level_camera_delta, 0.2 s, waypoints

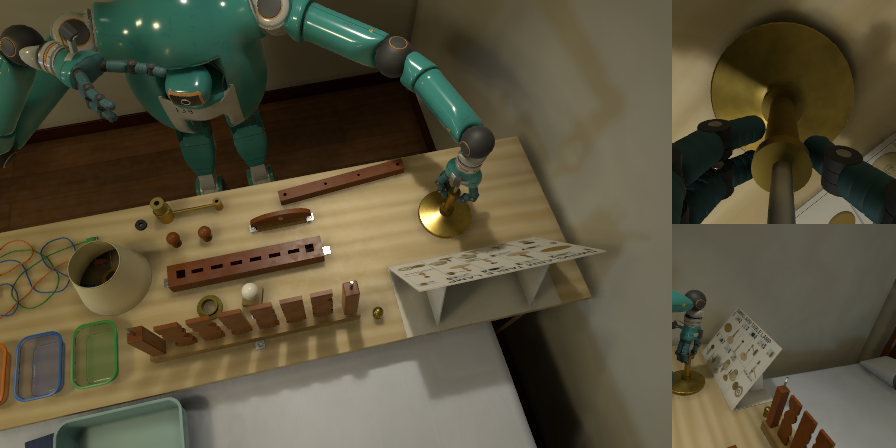R -362 671 586, 92 7 -38, -34 -32 -88, 126, tips 0 -75 146, 12 74 147, -12 74 147. L 310 1093 605, 1 100 0, 81 0 -59, 21, tips 0 19 146, 12 -19 147, -12 -18 147. Base. Camera 1217, 0 90 43, 100 0 0

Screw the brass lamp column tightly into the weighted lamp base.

R500500500 L500500501499440500499t500500500i500500500m500500500 B500500500
